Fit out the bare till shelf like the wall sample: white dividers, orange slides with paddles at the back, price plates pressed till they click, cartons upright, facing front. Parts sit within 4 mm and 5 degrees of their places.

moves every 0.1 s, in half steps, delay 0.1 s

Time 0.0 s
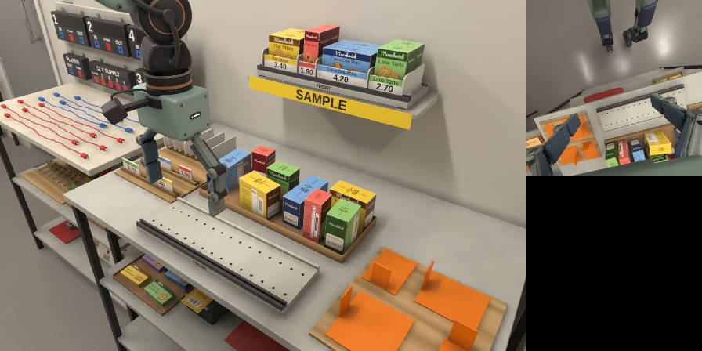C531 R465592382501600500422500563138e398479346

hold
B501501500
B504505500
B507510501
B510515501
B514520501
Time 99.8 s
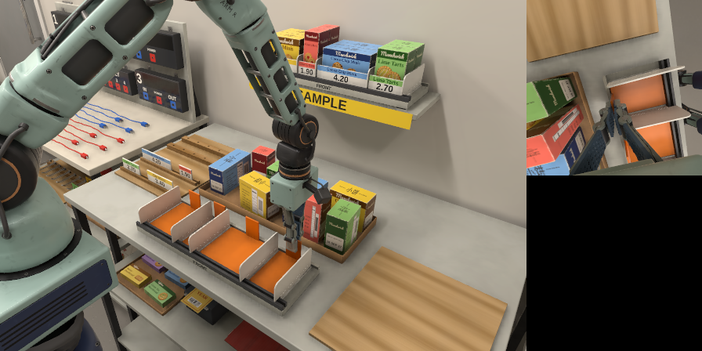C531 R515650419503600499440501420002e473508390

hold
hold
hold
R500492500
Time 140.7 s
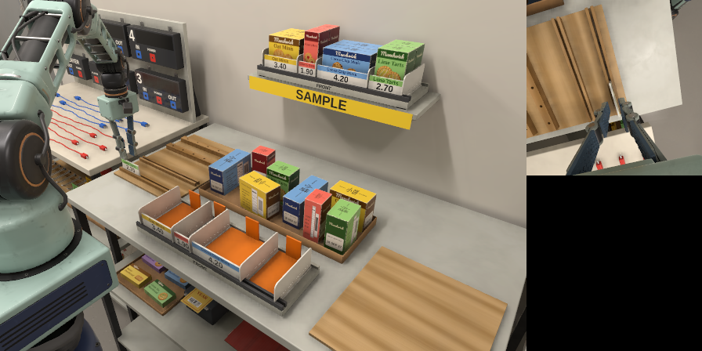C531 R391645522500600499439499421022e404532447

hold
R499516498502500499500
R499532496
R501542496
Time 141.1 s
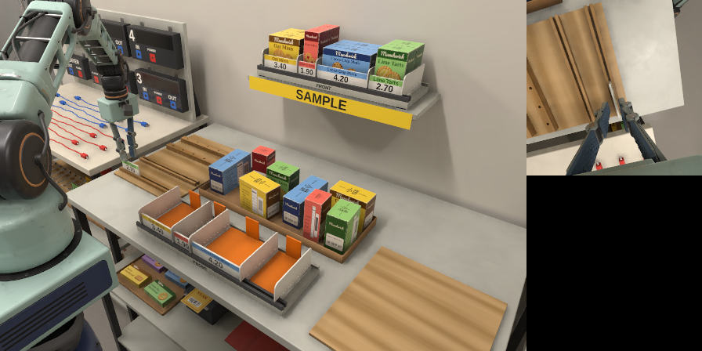C531 R391650521500600500439500421022e403533447

R500540500
R500532500
R500518500500498500478
R500508500
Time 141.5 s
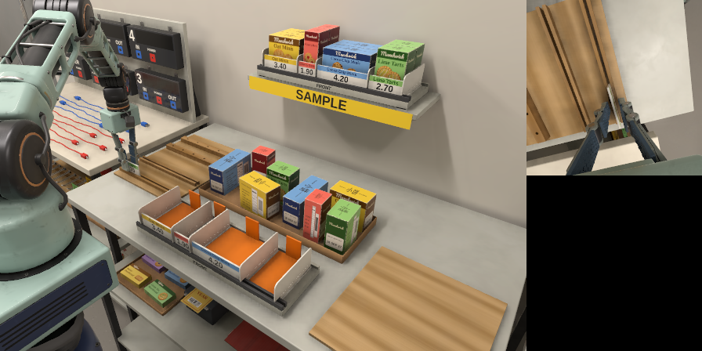C531 R391656521500600500439500421022e403537449

hold
hold
hold
hold
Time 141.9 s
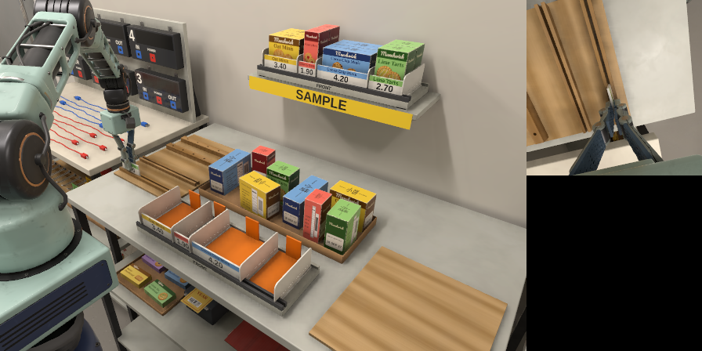C531 R391656521500600500439500420003e403537449

R500496500
R500476500
R501454498
R507442490
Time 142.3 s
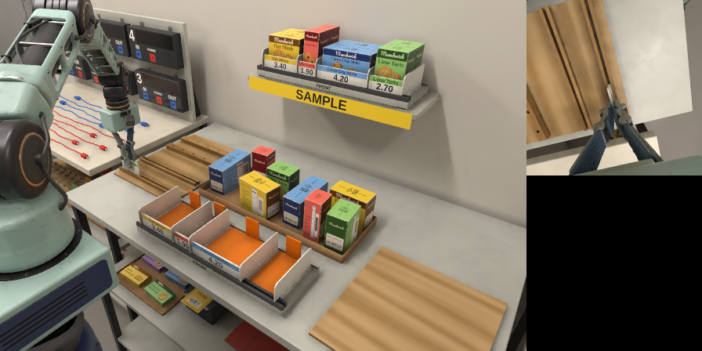C531 R391651521500600500439500420003e404534448

R517440479500500500500e504442476
R529448463
R541460447
R559474429500500500500
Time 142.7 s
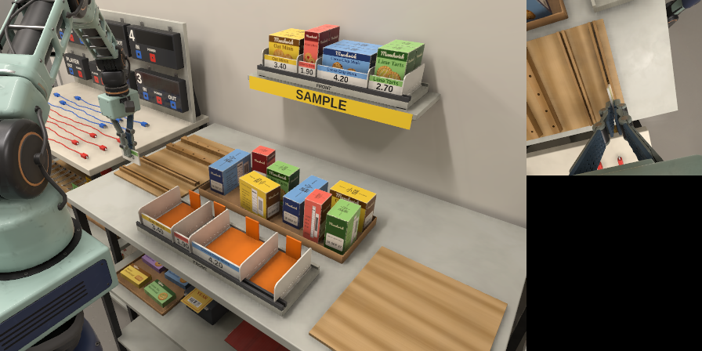C531 R397640513500600501439501420003e406520441

R568482417501500502500
R572488407
R574488407
R574488407498500501500
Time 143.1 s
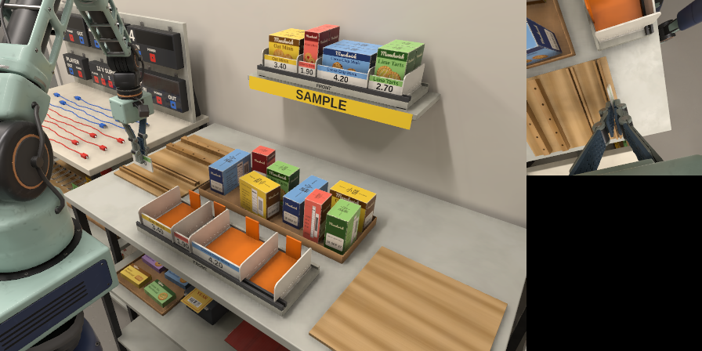C531 R413637494499600502439501420003e416505430

R575488406
R577490404499500502500
R575490404
R574488407500498500500
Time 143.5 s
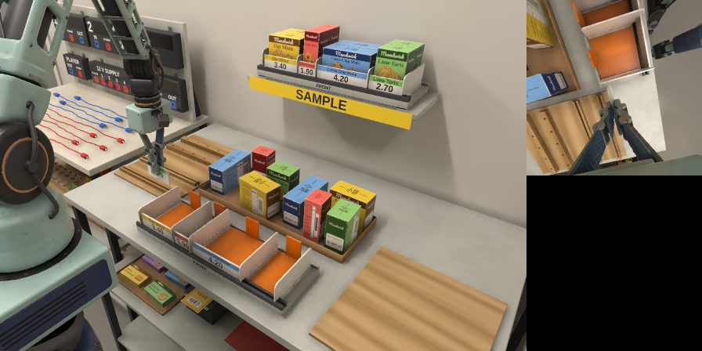C531 R430634473497600503439500421003e426495418

R574488407500498500500
R575488404
R575488406
R575488406501500502500e525480441
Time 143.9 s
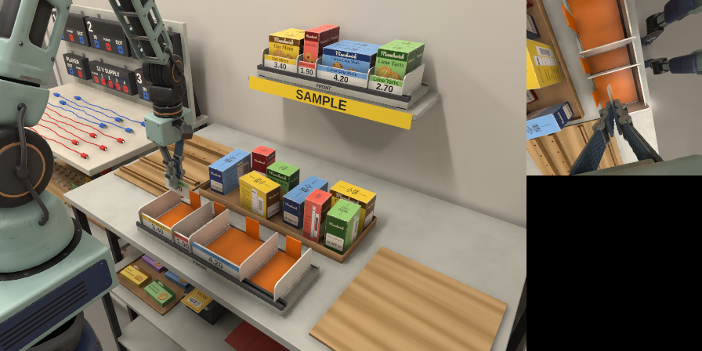C531 R449631450497600503440501420003e434489404

R575490406e525482441
R575490406
R576488408498500501500
R574488409
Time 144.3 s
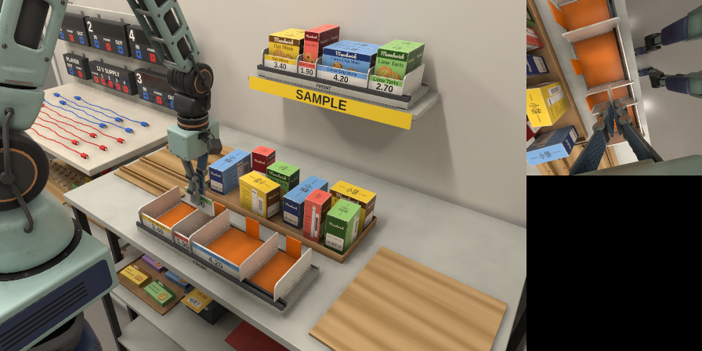C531 R464629432496600504440501420003e440486391

R574490407500500500500
R575490406
R575488406501500502500
R573488411
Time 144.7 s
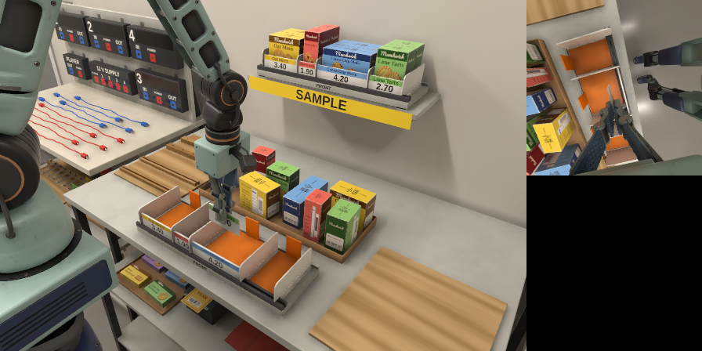C531 R481627412495600505440501420003e445484379

R569492414
R557506430500498500500
R542520449
R527532470
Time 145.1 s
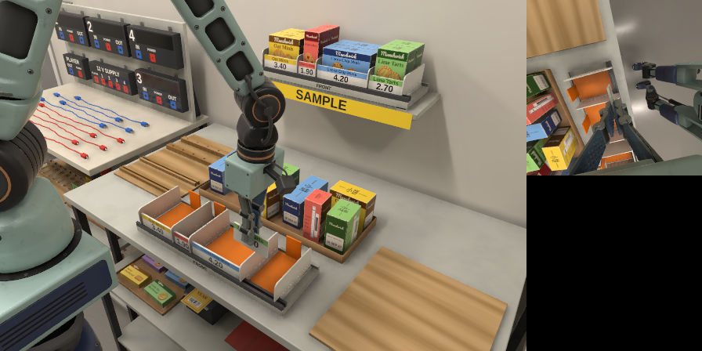C531 R493628396493600505440500420003e451487372

R514538484
R505532495
R502520499
R500512500
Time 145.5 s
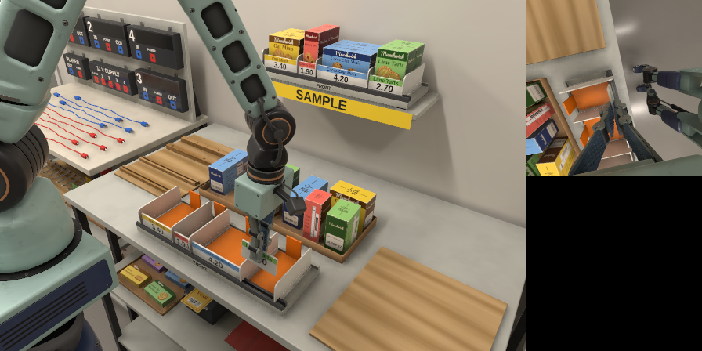C531 R496634394494600505441500420003e457490372

hold
R498502501
R500500500
hold
hold
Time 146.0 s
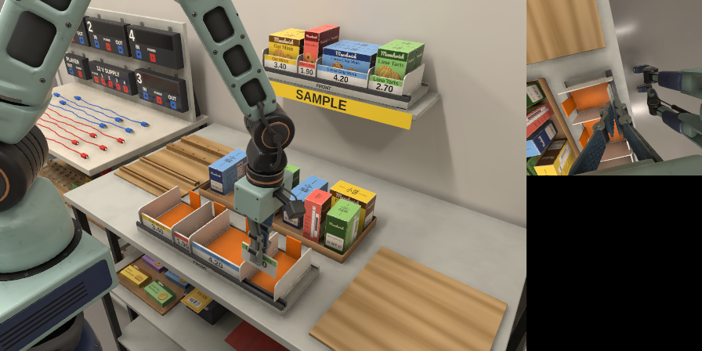C531 R496635394494600505441500420003e458491372

R500502500
R498504501
R498506499
R499506498
R499506498500502500500
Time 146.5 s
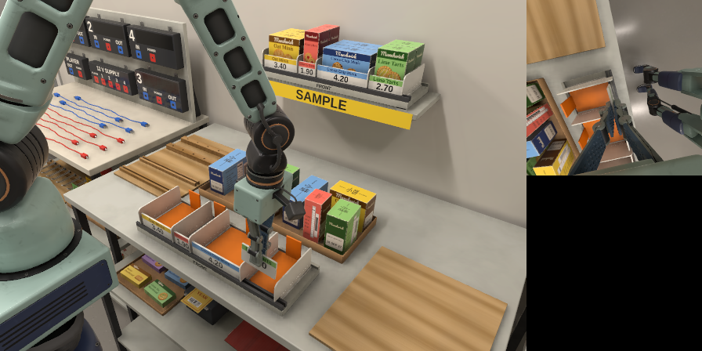C531 R495637394494600505441500420003e459491372

R500508500
R500510500
R504508499
R505506496
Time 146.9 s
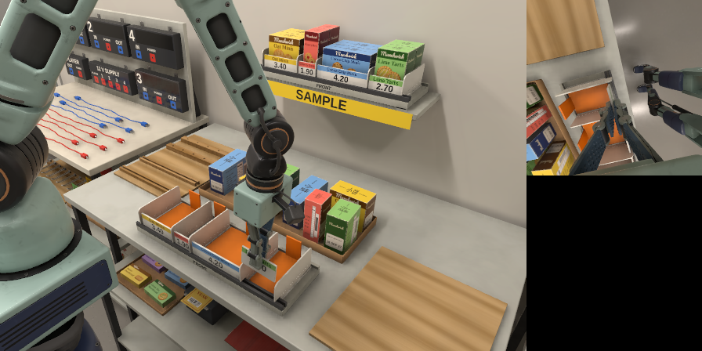C531 R495638394494600505440500420003e460492373

R501506498497500497500
R498506501493500491500
R495506504493500490500
R497506503493500491500
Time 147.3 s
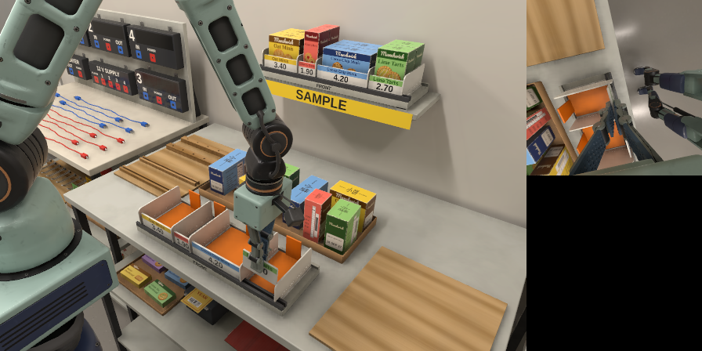C531 R496640393498600502440500420003e459492376

R498508501495500495500
R499510502
hold
R500502500
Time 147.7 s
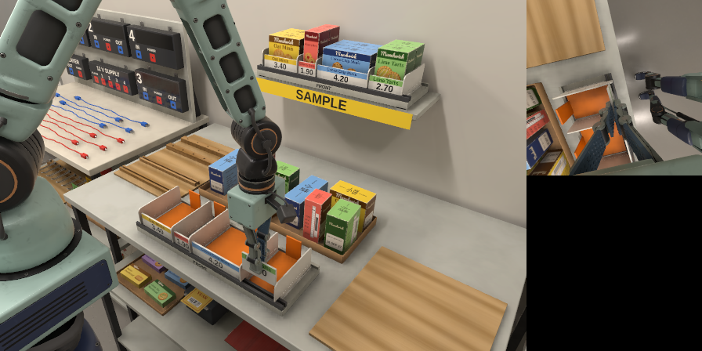C531 R495642394501600499440500420003e459493380

hold
hold
R500514500
R500530500502500499500
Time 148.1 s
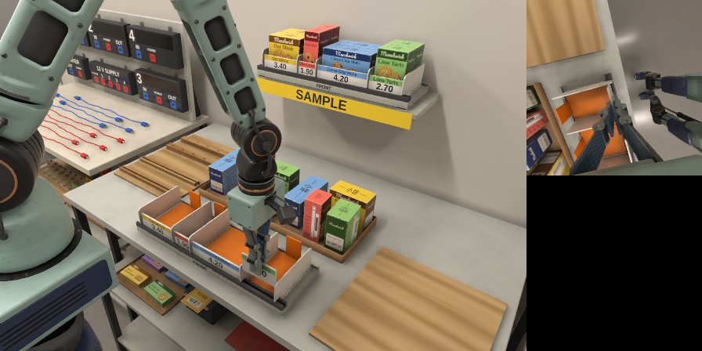C531 R495643394501600499440500420003e460493380

R500536500
R500536500
R500532500
R500526500
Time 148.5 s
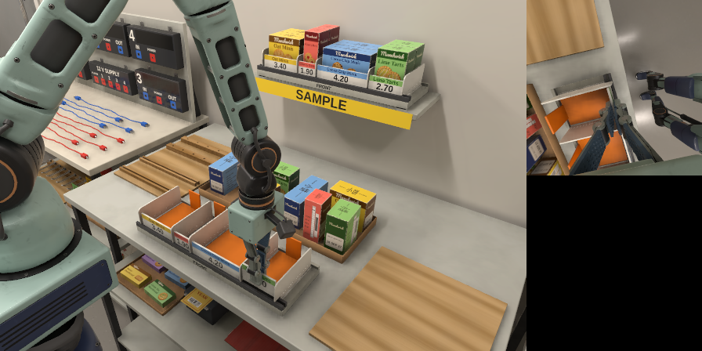C531 R495651394501600500440500420003e466498382

R500520500
R498516501502498499500
R500512500
R500512500
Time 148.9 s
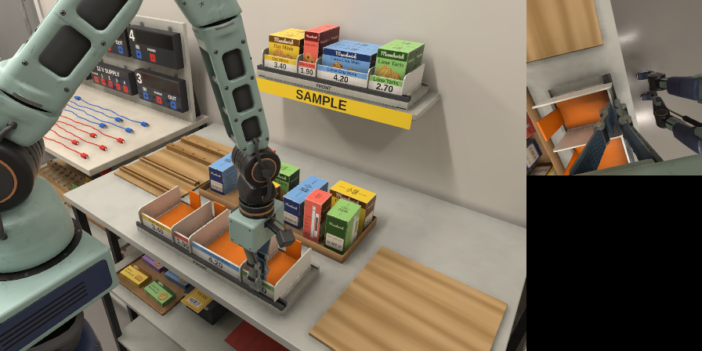C531 R495653394501600501440501420003e468500382

R500514500500500500500
hold
hold
R500504500
R500498500
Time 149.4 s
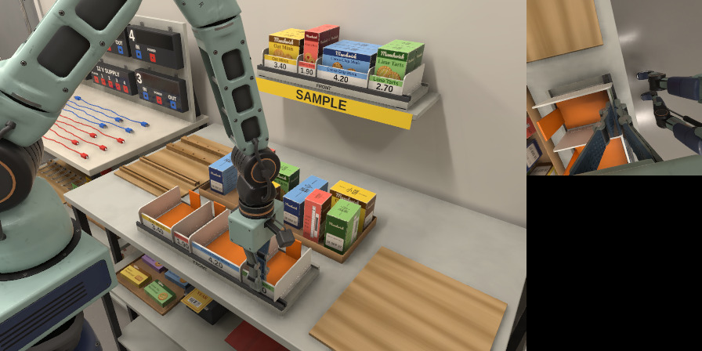C531 R495653394501600500440501420003e468500382

R500496500
hold
hold
R500500500
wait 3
R500500500500500500512
hold
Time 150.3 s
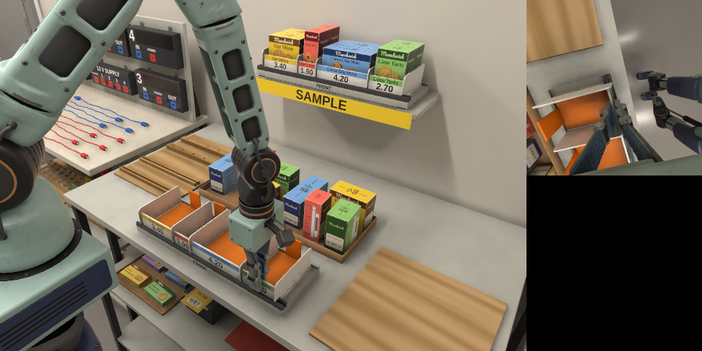C531 R495653394501600500440501420003e468500382

hold
hold
R500490500
R500468500
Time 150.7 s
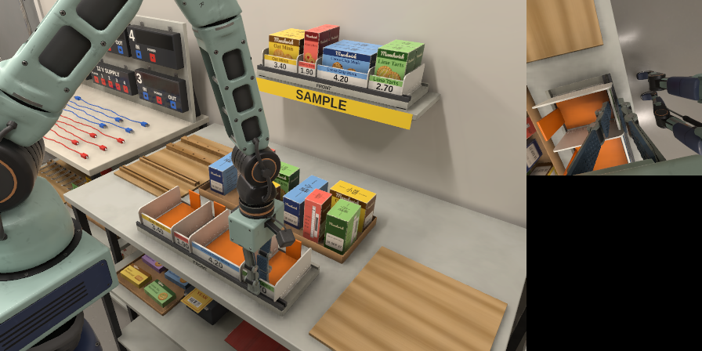C531 R495653394501600500440501420018e467500382

R499448502500504500500
R500444508500512500500
R503450520500520500500
R506458538500524500500
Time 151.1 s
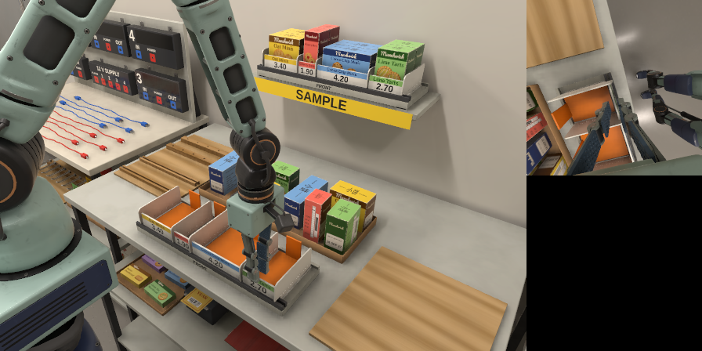C531 R495642395502600501435501424018e459492380

R509466556498530501540
R512474573499536502540
R515480589501540502540
R519484605500546500540
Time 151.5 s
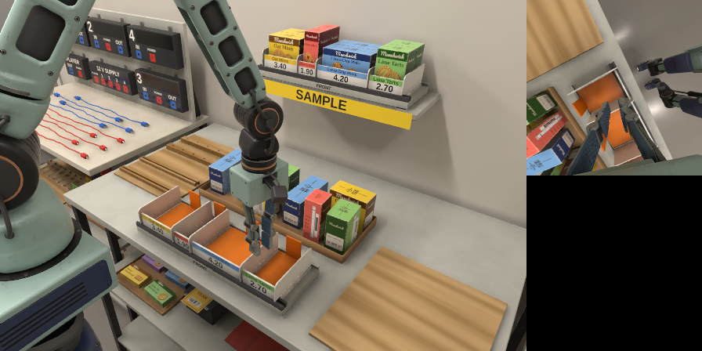C531 R497635409501600500419501442030e454492388

R520484615500552500540
R522484623500554500539
R521484621500554500500
R521484621500554500500
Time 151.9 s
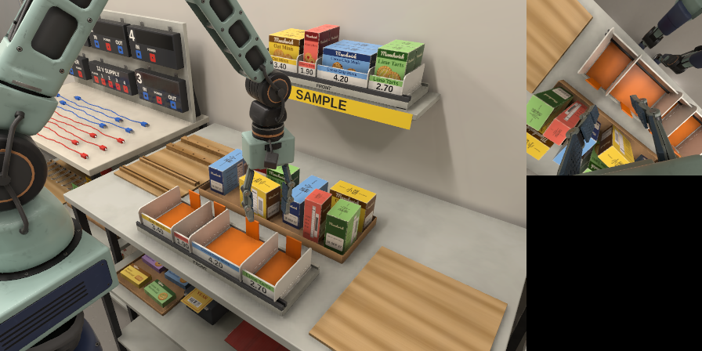C531 R501631434501600499403500477086e452497404

R521484621500554500500
R521484621500554500500e488546570
R520484617502554499500
R520484615501552498500
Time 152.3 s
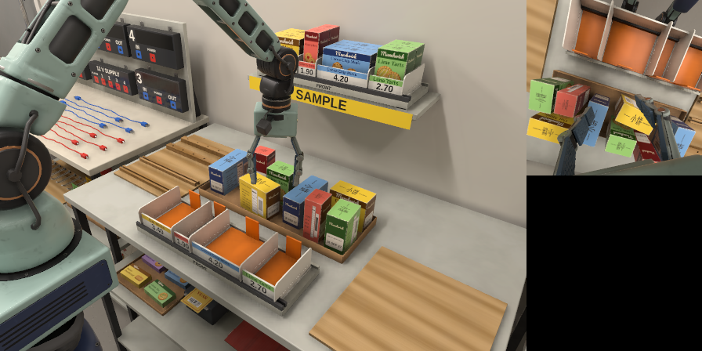C531 R505628461499600499402500518089e450508419

R521488604501546498500
R515498583502536499500
R512510559502528499500
R508526535502522499500
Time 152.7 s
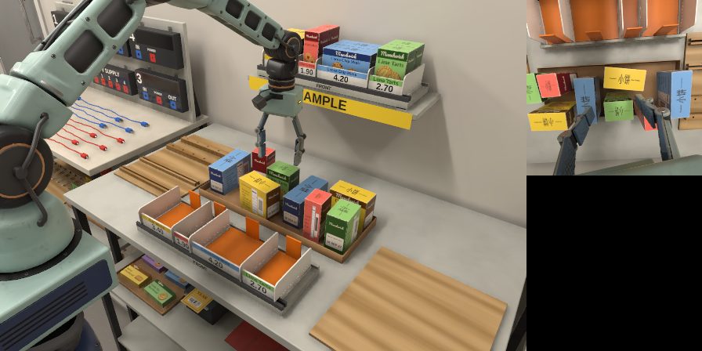C531 R509627483499600499414500550089e451520429

R505532519502518499500
R503526510502512499500
R501516502502506499500
R500508500
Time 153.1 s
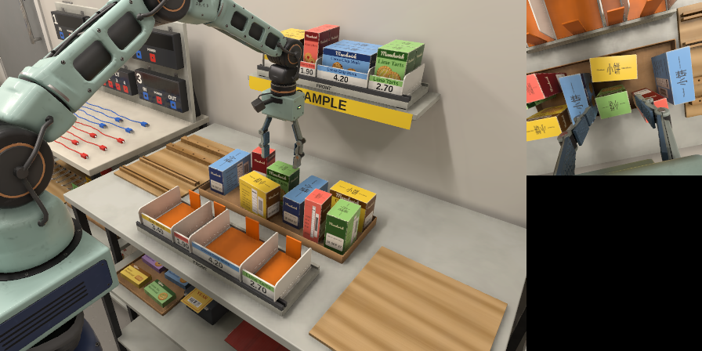C531 R509632486499600500419500559089e452525431

R500506500
hold
hold
hold
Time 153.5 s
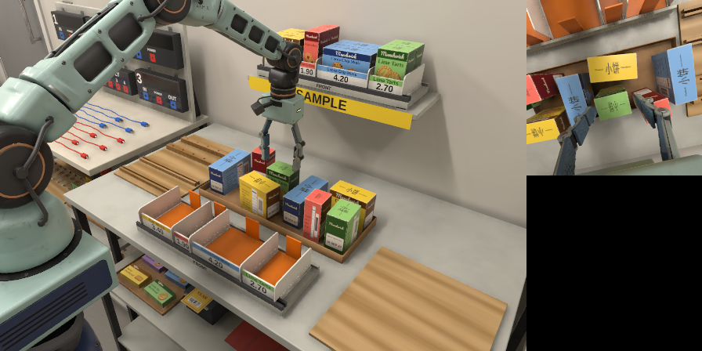C531 R509633486500600500419500559089e452525431

R503512497499502498500
R507526496
R505534496
R504532499
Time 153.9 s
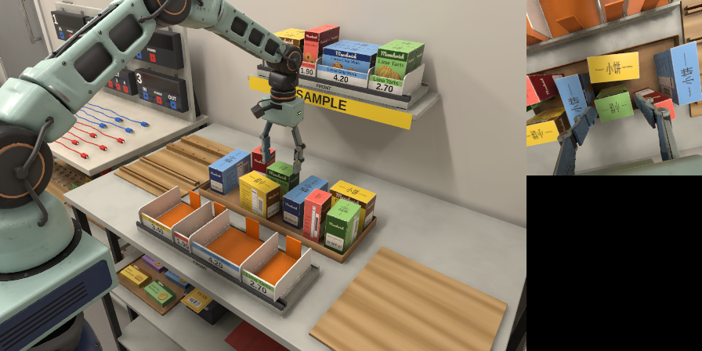C531 R510638485500600500420500559089e453528432

R500526500
R500518500500500500481
R500508500
R500502500
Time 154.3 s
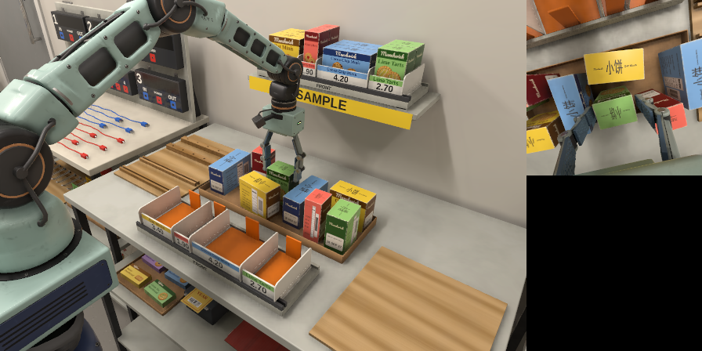C531 R510642485500600500420500559082e454530433

hold
hold
hold
R500498500500500500496
R500476500
